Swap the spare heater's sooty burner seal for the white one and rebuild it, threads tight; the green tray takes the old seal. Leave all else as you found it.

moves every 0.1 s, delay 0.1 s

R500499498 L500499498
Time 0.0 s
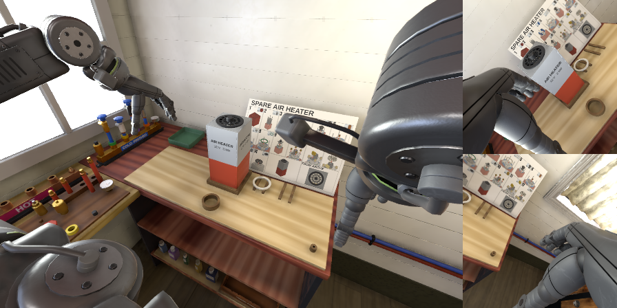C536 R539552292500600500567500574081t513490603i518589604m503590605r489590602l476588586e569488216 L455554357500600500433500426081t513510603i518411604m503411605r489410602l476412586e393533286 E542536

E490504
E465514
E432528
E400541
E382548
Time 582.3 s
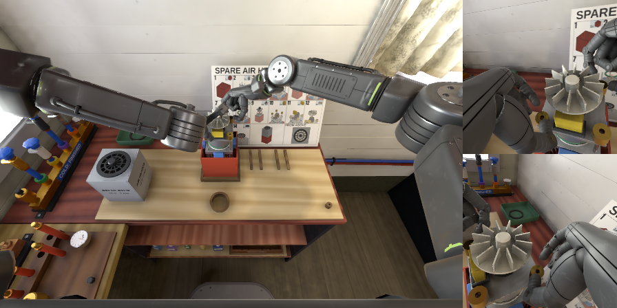C553 R499602363465588469434501575012t514522590i514557591m506537562r492533555l482533550e582554307 L482602347537588528560500420012t515478591i514443592m506464562r492466555l482468550e414532303 E500553

R500499499500501500500
hold
hold
hold
R505498503501511500500t500496500i500504500 L495498494501508500500t499504500i499496500
R511498508501521500500 L490498489500516500500
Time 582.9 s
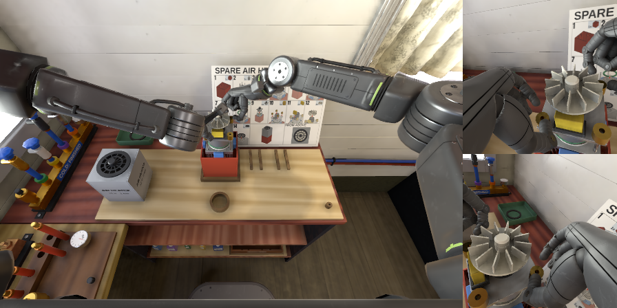C553 R499602363465588469435501576012t514522590i514557591m506537562r492533555l482533550e582554306 L482602347538588527559500419012t515478591i514443592m506464562r492466555l482468550e413532302 E500553

R518497515501529500500 L483498483500522500500
R523497517500531500500 L477499478500524500500e450510468
R523496508500530500500 L468500475500524499500e442517457
R519493492500529500500 L460501474500522499500e439524447
R508489467500525500500 L452502478500517498500e440528438
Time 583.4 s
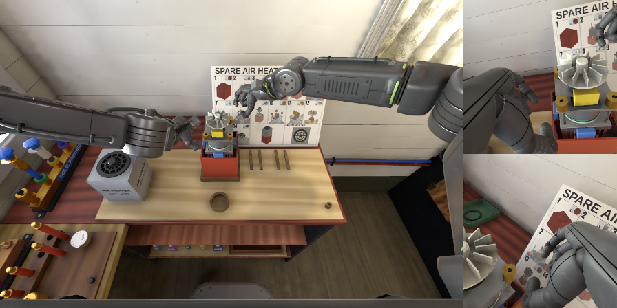C553 R506602368456589485469500595018t514518590i514561591m506537562r492533555l482533550e587545304 L474602339544588515533500406018t514482591i514439592m506464562r492466555l482468550e398535293 E500553

R496485446500521500500 L446502484501513497500e447528433
R487482433500518501500 L443502491501509497500e455527432
R483481428501517501500 L441502495501507497500e465525434
R480481428501517501500 L440503497501507497500e474523437
R475483432501516501500 L440503497501507497500e481520441
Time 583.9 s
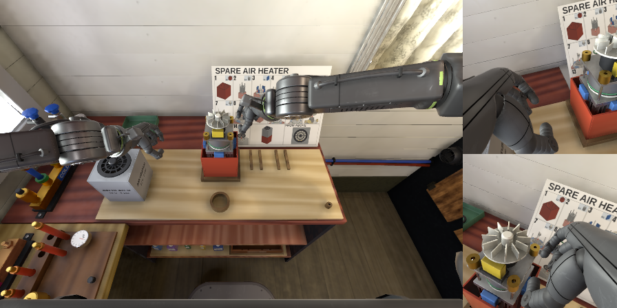C553 R504596347454589498497500600018t514518590i514561591m506537562r492533555l482533550e593536300 L452603335550587508517499401018t514482591i514439592m506464562r492466555l482468550e377546267 E500553

R461489445500511502500 L440502497501507497500
R446495461500504503500 L440501497501506497500
R434502477499499503500 L440501498501506497500
R428506487500496504500e434510525 L440502498501507497500
R426509493500495505500e434515521 L441503497501507497500
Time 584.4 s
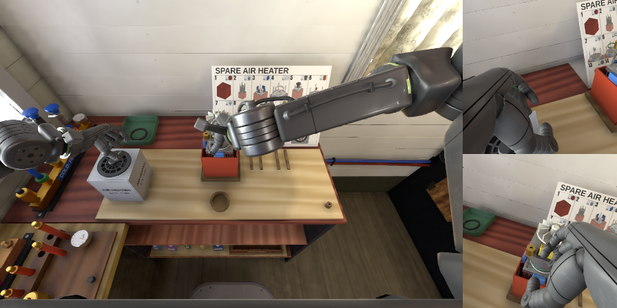C553 R485593330451587504507500600018t514518590i514561591m506537562r492533555l482533550e581535306 L428604334554584504508499400018t514482591i514439592m506464562r492466555l482468550e371553245 E500553

R427512496500495505500e435518516 L442503497501507497500
R429518500500496505500e434522511 L446503497501505498500
R432523504500497504500 L450505497
R436526507500498504500 L455507498500502499500
R441527508501499504500e448543499 L460509498e500499501
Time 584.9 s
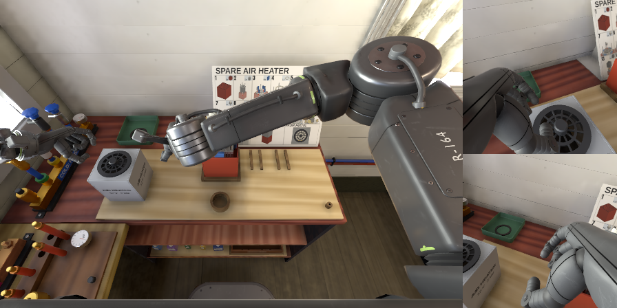C553 R456600330446584500501501600018t514518590i514561591m506537562r492533555l482533550e554542313 L406606333557582500501500400018t514482591i514439592m506464562r492466555l482468550e371556237 E500553

R448527507501499504500e459551496 L468513499
R457527506e466557492 L476518499e500497508
R471528504e477553491 L486521499
R483529502e485547490 L494520499
R493528501e493543490 L499519498
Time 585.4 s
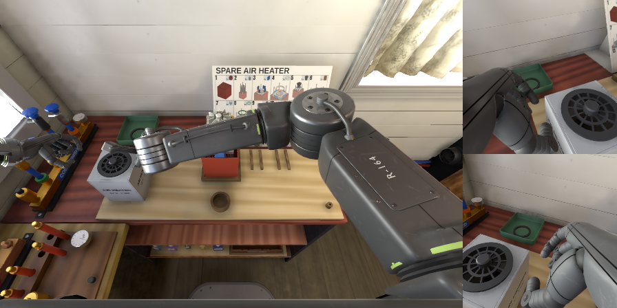C553 R437611332444583500500500600018t514518590i514561591m506537562r492533555l482533550e538560311 L394613333558581499500500400018t514482591i514439592m506464562r492466555l482468550e371556239 E500553

R497523500e497538490 L500515498
R500515499500500501500 L501510498
hold
hold
hold
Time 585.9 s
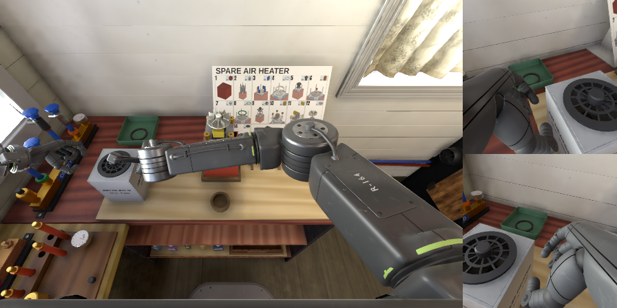C553 R435618333443582500500500600018t514518590i514561591m506537562r492533555l482533550e536574308 L394618333558582500500500400018t514482591i514439592m506464562r492466555l482468550e371555241 E500553

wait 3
L502498499
R502499500
hold
L502498499
R501499499
hold
hold
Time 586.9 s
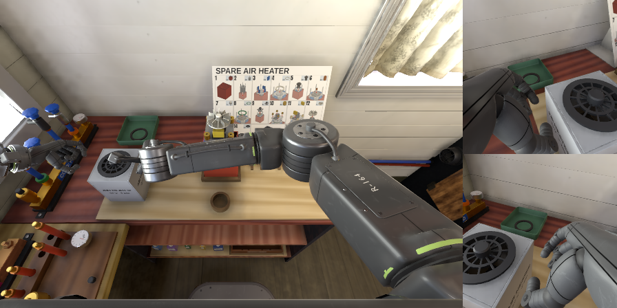C553 R436618333443582500500500600018t514518590i514561591m506537562r492533555l482533550e536574308 L394618333558582500500500400018t514482591i514439592m506464562r492466555l482468550e371555241 E500553

R500499491500501500500e498508497 L501499492501500501500
R500498484e498516494 L501500486
R500498484 L501499486
L501499490
hold
hold
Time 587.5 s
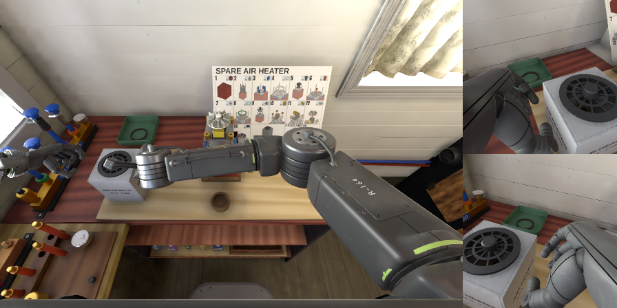C553 R435618329443582500501500600018t514518590i514561591m506537562r492533555l482533550e536578307 L394618330557582500500501400018t514482591i514439592m506464562r492466555l482468550e371556237 E500553

hold
R497510499e495512494 L504509499
R493519498501500501500e492523488 L508519498
R491526498e489530484 L511525498
R491525499e489529483 L511525498
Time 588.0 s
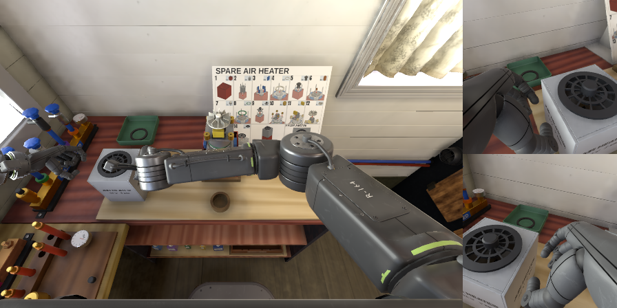C553 R434621329443582500501500600018t514518590i514561591m506537562r492533555l482533550e535581305 L395621330557582500500500400018t514482591i514439592m506464562r492466555l482468550e371556238 E500553

R492518499e489520486 L511518499
R492511499 L510511499
R492505499 L511504499
R491502499 L511501498
R491500499 L511499499
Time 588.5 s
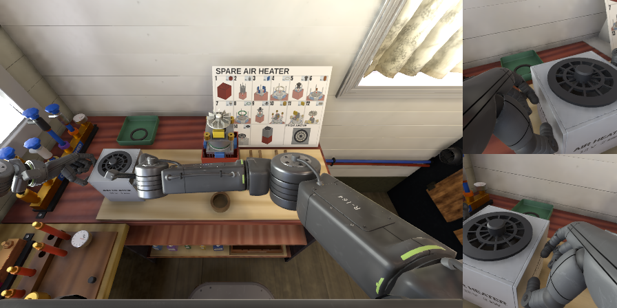C553 R430628329443582501501500600018t514518590i514561591m506537562r492533555l482533550e532589300 L399628329557582500500500400018t514482591i514439592m506464562r492466555l482468550e371556242 E500553

R492499499500500500500 L511499499
R492498498t501500501 L511497499i500501500
R493496497i500499501 L511495498t502502501
R493493496t502501501i500498501 L511493498i500502500
R493490496t503505500i501494499m500500498r500501498l500500498 L511491498
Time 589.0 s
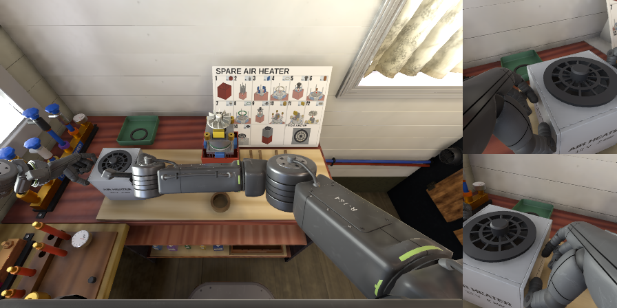C553 R429628330443582501502500600018t512519589i514562590m506537562r492533555l482533550e530589299 L400628330557582501501500400018t512481590i514438591m506464562r492466555l482468550e371556241 E500553

R493488496t503509498i501490498m500500497r500500497 L510489498t502499500
R493486496 L510487498t502494500i501505500m500500498r500500498l500499499
R493483496t503507499m500500497r500500498l500500498 L510484498t502491498i501508498m500500497l501500498
R493482495t502500501i500498503m500500497r500500498 L510483498t504490498i502510498r500500497
R494486496t501497502i499502504r500500498l500500498 L510486498m500500497l501500498
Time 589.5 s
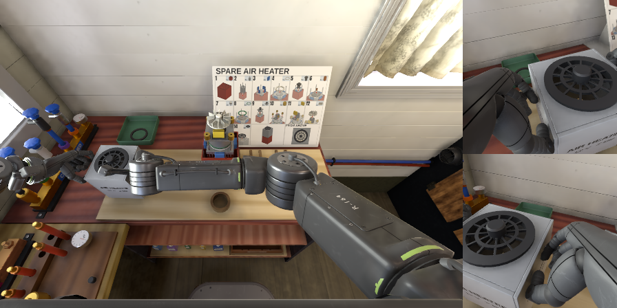C553 R429624330443582502503500600006t513527588i515553587m506537559r492533552l482533547e530587300 L400624329557582501501500400015t511479589i514440590m506464561r492466554l482467549e371556239 E500553

R494491496t501495502i499504504m500500497r500500498l500500498 Lt502498500i500504501m500500497r500500498l500500498
Rt501494502i499505504 Lt501503502i499500503r500500498
Ri499506504r500501499l500501499 Lt501505502i499497504m500500497r500500498l500500498
Rm500500501l500501500 Lt501506502i499496504r500500498
Rt502495503i499506504m500500502r500501501l500500501 Li499495504m500499498l500499499
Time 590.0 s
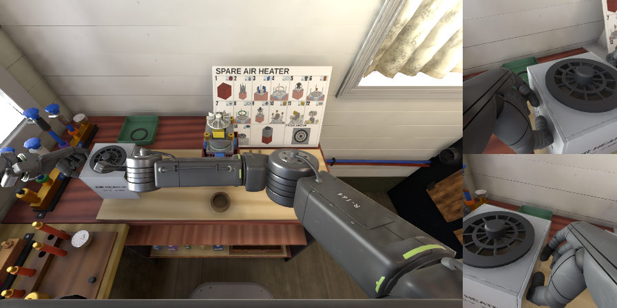C553 R429621330443582501502500600008t512525588i515554587m506537555r492534550l482534545e530586301 L400621329557582501501501400006t513474588i515446587m506464557r492466551l482467546e371556237 E500553

R495490498t502495502m500500503r500500502l500499502 L511492500t501505502m500499501r499499499
R498477501m500500503r500500503l500499502e496486506 L514478504i499496504m500500502r499499501l500499501
R501460505500499500500l500500502e498471513 L518462508500503501500t501504502i499496504m500500503r500500502l500500502
R504447508m500500502e502455519 L521448511m500500503
R506438510r500500501l501500501e504439522 L524440513r500500502l500500502
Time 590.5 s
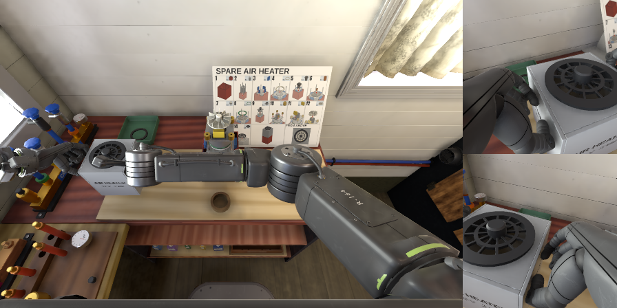C553 R430616331443582502503500600012t512522588i515557589m506537559r492534552l482533547e531583303 L401616331557582501501501400011t512478589i515444588m506463557r491466551l482466546e371556236 E500553

R509435511e506435520 L526437514m500500502r500500502l500500502
R515436512500499500500t502496502m500500501e512434517 L532438515t502503501
R522440512r500500501l500500501e519436513 L539441516
R530444513e528441510 L547446517500502500500m500500501e501487528
R537449515e535452506 L554451517i499496504r500500501
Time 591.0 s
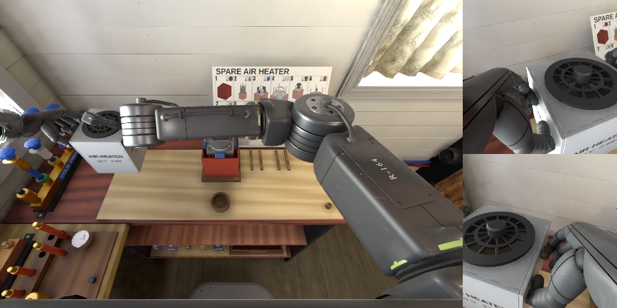C553 R437592337443582502504500600012t511522589i515557589m506537560r492534553l482533548e538560311 L408592337557582501500500400013t512479589i515444588m506463560r492466553l482467548e371554239 E500553

R541453515e539464503 L558455517
R543455515 L561456517
R544457515 L562458517
R546459515 L563459517
R548462513 L565463515
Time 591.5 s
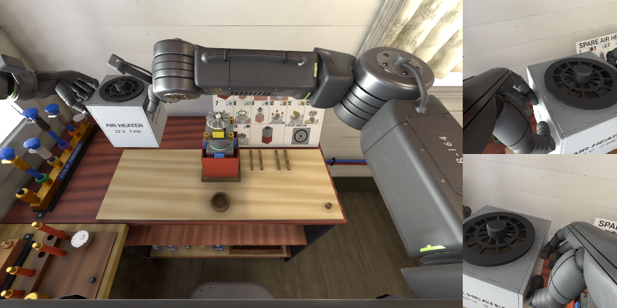C553 R456573344442582502504500600013t511522589i514558589m506537561r492534554l482533549e556544312 L427573344557582500500500400013t512479589i515443588m506463560r492466554l482467548e372547252 E500553

R551468510e544486491 L569468512
R555476507 L573477508
R558484503 L575485504
R557492499 L575492501
R553497497 L571497499
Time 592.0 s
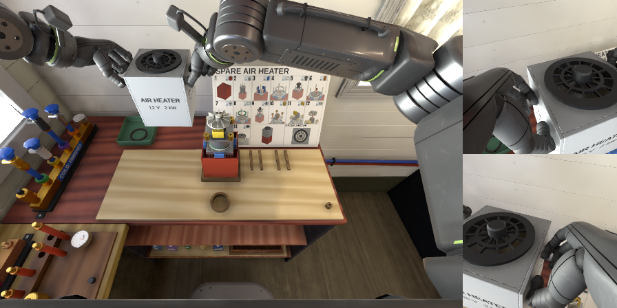C553 R479561350442582502504500600013t511522589i514558589m506537561r492534554l482533549e577540308 L450562350557582500500500400013t512479589i515443588m506463560r492466554l482467548e379537267 E500553

R546499496 L564499498
R538500496e532503483 L556500497
R530501495 L548500496
R522501495 L540500496
R513500496 L531499497
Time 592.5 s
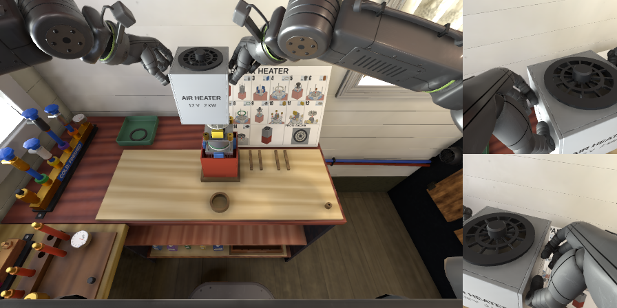C553 R500561350442582502504500600013t511521589i514558589m506537561r492534554l482533549e594543300 L471561350557582500500500400013t512479589i515443588m506463560r492466554l482467548e386531279 E500553

R504500496 L522499497
hold
hold
L509500497
hold
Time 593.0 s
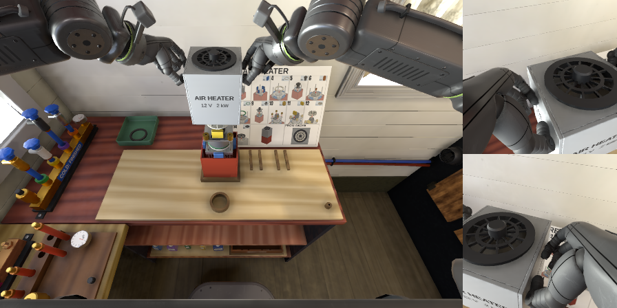C553 R505561350442582502504500600013t511521589i514558589m506537561r492534554l482533549e598543297 L476561350557582500500500400013t512479589i515443588m506463560r492466554l482467548e389530282 E500553

R492501496 L509501497
R491506498 L509506499
R491512499501498498500 L508512501501503500500
R490518499 L508519501
R491524498 L508524500e505505508
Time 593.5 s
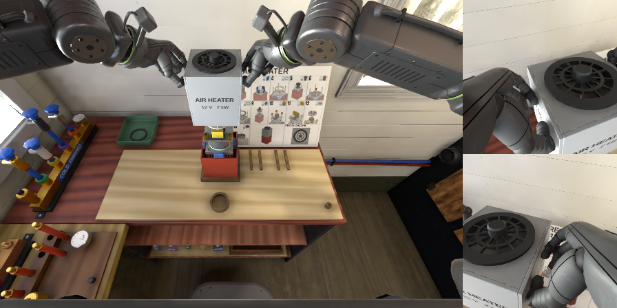C553 R505563351443582503504500600013t511521589i514558589m506537561r492534554l482533549e598544297 L476564351558582500500500400013t512479589i515443588m506463560r492466554l482467548e389530283 E500553

R491531497 L509531498500502500500
R492537496 L509537497
R492543496e497520503 L509542496e504510509
R491545496e497520503 L509544497e504518511
R491542496500498500500 L509541497e506518512
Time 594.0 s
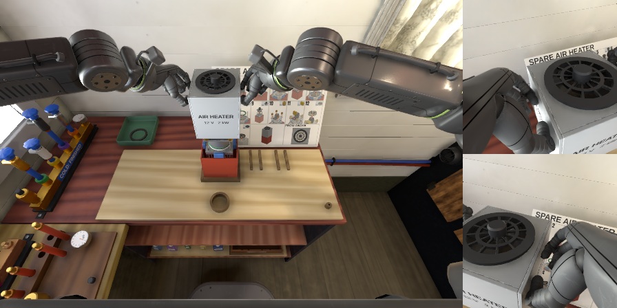C553 R505576351444583503504499600013t511521589i514558589m506537561r492534554l482533549e599550297 L476577351558581500499500400013t512479589i515443588m506463560r492466554l482467548e389535284 E500553

R492537496 L509536497
R491530496 L509529497
R492524496 L509522496
R492516496 L509516497
R492511496 L509510497
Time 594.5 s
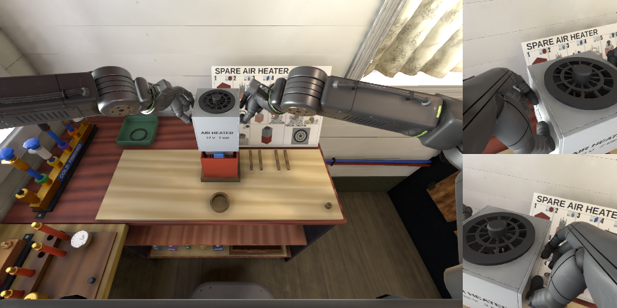C553 R505590351443582503504500600014t511521589i514558589m506537561r492534554l482533549e599557296 L476590351558581500499500400014t512479589i515443588m506463560r492466554l482467548e389541285 E500553

L509505497
hold
L509500497
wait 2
R491502496 L509501497
R491504496 L509502497501501501500
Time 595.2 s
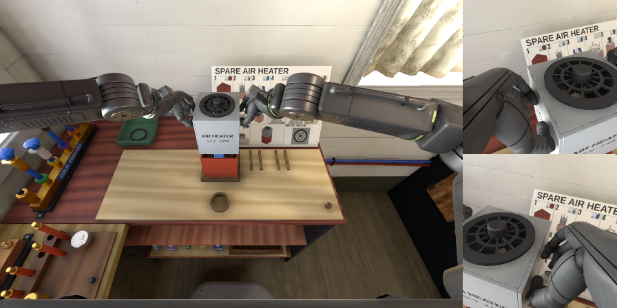C553 R505592351444582503504500600014t511521589i514558589m506537561r492534554l482533549e599558296 L476593351558581500499500400014t512479589i515443588m506463560r492466554l482467548e389543286 E500553

R491506496500497501500 L509504497
R491507496 L509505497
R492507497 L509506498
R492508497501498500500 L509507498
R492508496 L509507498
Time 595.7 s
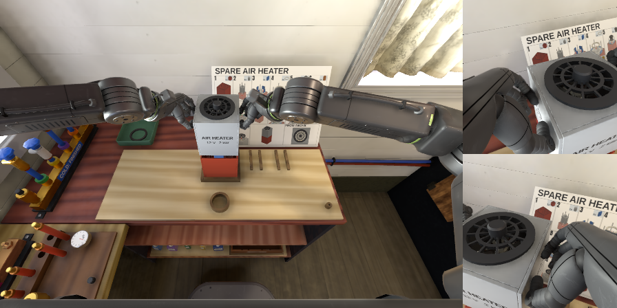C553 R505594351443582502504500600014t512521589i514558589m506537561r492534554l482533549e600560296 L476595351558582501500501400014t512479589i515443588m506463560r492466554l482467548e389544286 E500553

R491508496 L509507497
R491507496 L509506497
R491506496 L509506497
R491505496
L509503497
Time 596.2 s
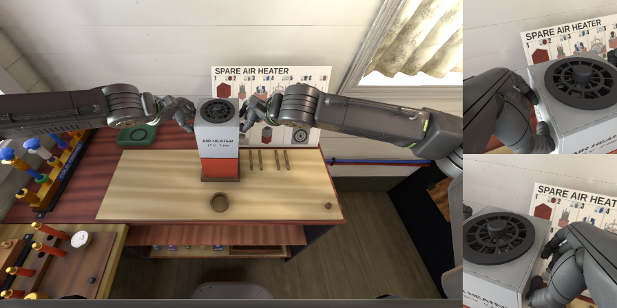C553 R505597351443582503504499600014t511521589i514558589m506537561r492534554l482533549e599562296 L476598351558582501500501400014t512479589i515442588m506463560r492466554l482467548e389546287 E500553

hold
hold
hold
R496499496499497500500 L505499496
R500497494 L502497495499501501500
R503495495 L498494495
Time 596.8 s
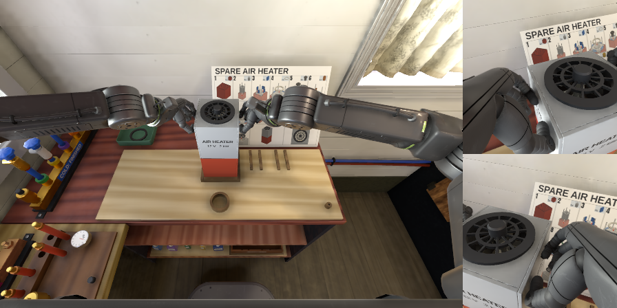C553 R505598351443582503504499600014t512521589i514558589m506537561r492534554l482533549e599562296 L476598351558582501500501400014t512479589i515442588m506463560r492466554l482467548e389546287 E500553

R506492496 L495492496e497491496
R506486499i500501501 L495485499m500500501e499488497
R504479502t501499500m500500502r500500501l500500501 L497479503t500502500m500500502r500500501l500500501e501486499
R496476506 L505477507e505486504
R488478509 L513478509t500501500e512488511
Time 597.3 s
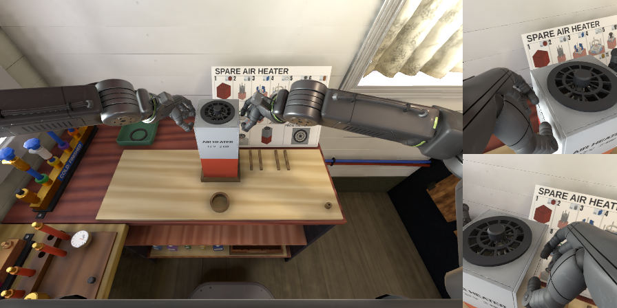C553 R507594350443582501501500600017t513519590i514560591m506537561r492534554l482533549e601560295 L475594351557582500499500400017t514481590i514440592m506463561r492466554l482467549e388543285 E500553

R481484511e481490515 L521484510e516491516
R477492510e479494516 L524492510l501501501e519495519
R482500506 L519500506e515498515
R490506502 L511506503
R496508500 L504508500
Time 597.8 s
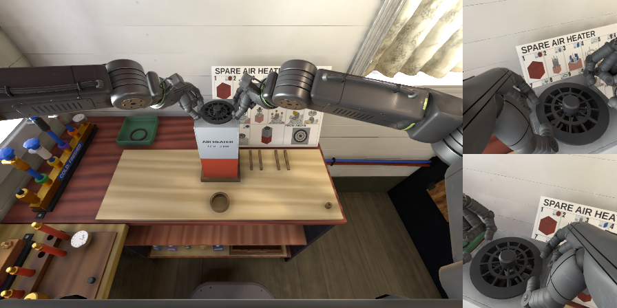C553 R500588354443582501501500600018t514518590i514560591m506537562r492534555l482533550e595556300 L482589354557582499499500400018t514482590i514440592m506463562r492466555l482467550e394539290 E500553

R499508499 L502508499
R500508499 L501508498
R500508499 L501509498t500500501i500499501
R500508500i499501501 L501509499
Rt499499501 Lt499501502
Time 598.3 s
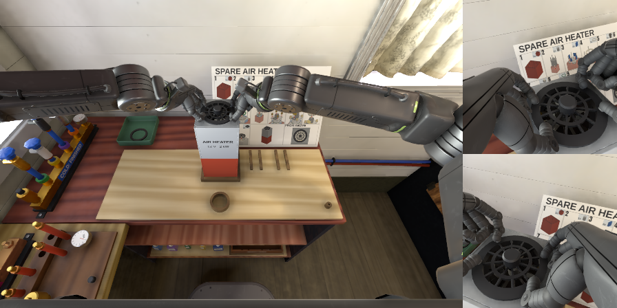C553 R499591355443582501501499600017t515519590i514560591m506537562r492534555l482533550e594558301 L483591355557582500499501400017t515481589i514440591m506463562r492466555l482467550e395541292 E500553

R500504500 L501505500i499499502
R500500500 L501501500t498502502
R500495500t498499502 L501496500
R500490499i499502502 L501491500i498499502
R500489499 L501490499t498502502
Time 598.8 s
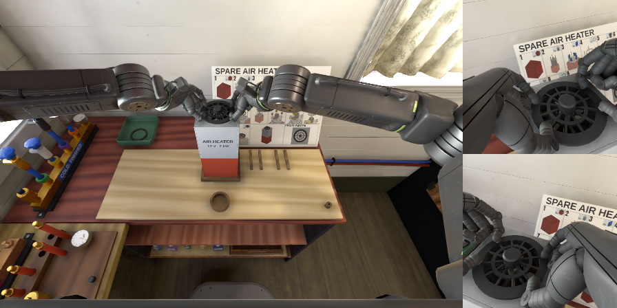C553 R499590355443582501501500600018t514518590i514560591m506537562r492534555l482533550e594558301 L483590355557582499499500400017t514481590i514440591m506463562r492466555l482467550e395540292 E500553

Ri500501500 Lt499501500
Rt501500499i500499499 Lt500500499i500500499
Lt501499499i500501499
hold
hold
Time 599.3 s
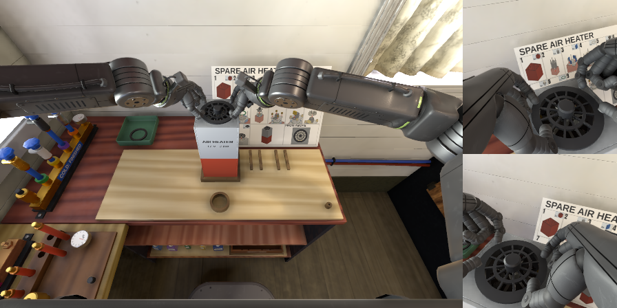C553 R499588354443582501501500600019t514517591i514561592m506537562r492534555l482533550e594556301 L483588355557582500499500400019t513483591i514439592m506463562r492466555l482467550e394539291 E500553

hold
L500500499
L499500499
L499501499
R500500499
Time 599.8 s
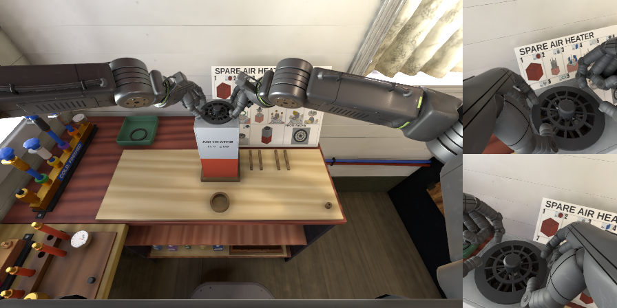C553 R499588354443582501501500600018t514518590i514561592m506537562r492534555l482533550e594556300 L482588355557582500499500400018t514482591i514439592m506463562r492466555l482467550e394539291 E500553

hold
hold
hold
R511494498t500497500i500503500 L489493498t500503500i500497500
R523489496500498500500t497492501i499509500 L477488496501501500500t499508500i499492499
R537490488500492499500t499487506i499514506e532490477 L464488488501507501500t499513505i499486505
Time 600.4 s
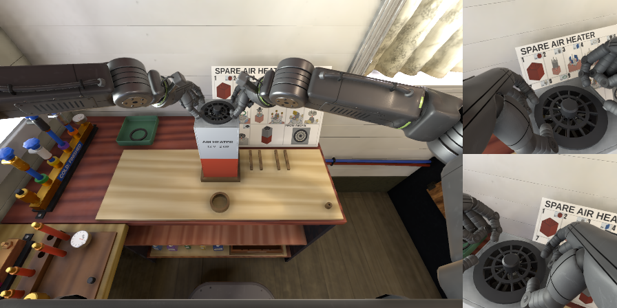C553 R500587354443582501501500600020t514516590i514562592m506537562r492534555l482533550e594556300 L481588355557582499499500400020t514483591i514438592m506463562r492466555l482467550e394539290 E500553

R544496478500486498500t499485511i499516513 L457493478501514502500t499515510i499483512
R546502471501481497500t501488511i500510511 L454500471501519503500t500512512i500490512
R544506468501479496500i500505506 L456504468501520504500t500507508i500494507
R540507469501480496500t500497503i500501501 L460507470501520504500i500499502
R536507472500482496500 L464507472501518503500t500501501
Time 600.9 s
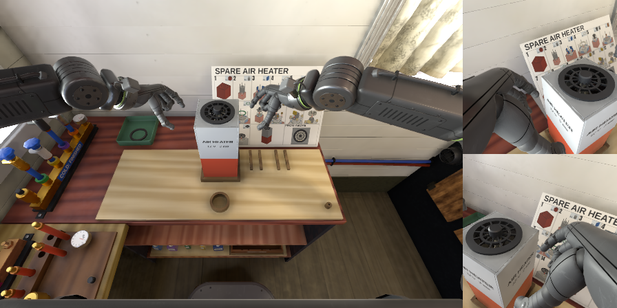C553 R517587345447584490481499598047t513499603i513580604m506537562r492534555l482533550e609554288 L463587346553584490480501402047t513501603i512420604m506463562r492466555l482467550e382541277 E500553

R531506476500484497500 L469507476500516503500t500501500
R526505479500486498500 L474505479500514503500
R521504483500489498500 L480504483500511502500
R516503486500492498500 L484503486500509502500
R510502491500495499500 L490502491500506501500
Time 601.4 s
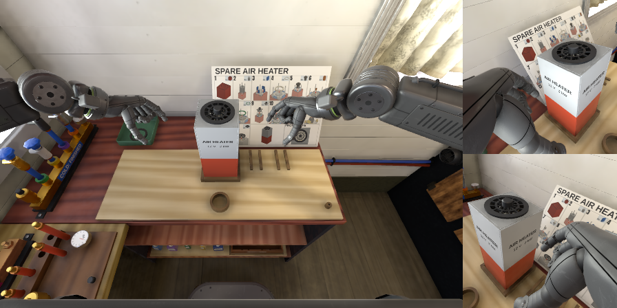C553 R529589337453586481462500592047t513498604i512580604m506537562r492534555l482533550e617554277 L452589337547586480461501408048t513502604i512419605m506463562r492466555l482467550e376546266 E500553

hold
hold
R501500499500499500500
hold
hold
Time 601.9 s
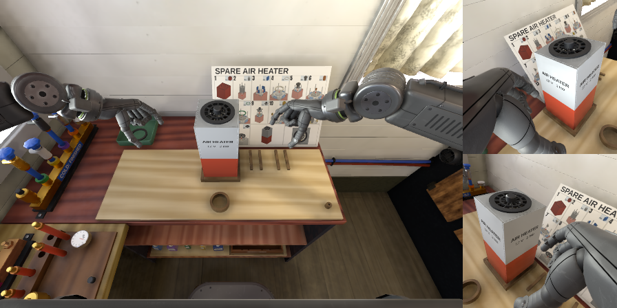C553 R531590335454586479458500591047t513498604i512581604m506537562r492534555l482533550e619554275 L450590336545587479457500410048t513502604i512419605m506463562r492466555l482467550e375547264 E500553

hold
hold
hold
hold
hold
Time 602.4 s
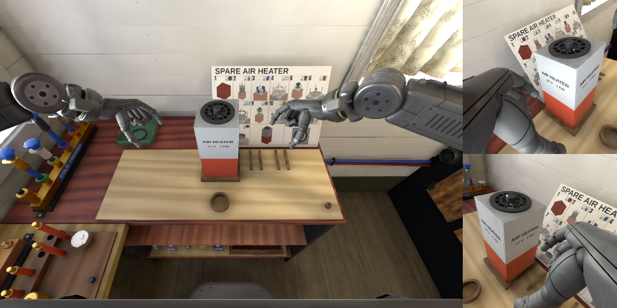C553 R531590335454586479458500591047t513498604i512581604m506537562r492534555l482533550e619554275 L450590336545587479457500410048t513502604i512419605m506463562r492466555l482467550e375547264 E500553

hold
hold
hold
hold
hold
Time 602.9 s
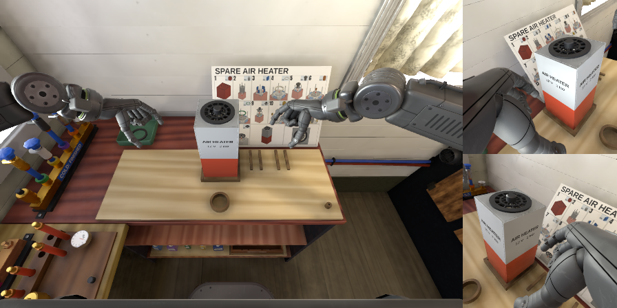C553 R531590335454586479458500591047t513498604i512581604m506537562r492534555l482533550e619554275 L450590336545587479457500410048t513502604i512419605m506463562r492466555l482467550e375547264 E500553

done
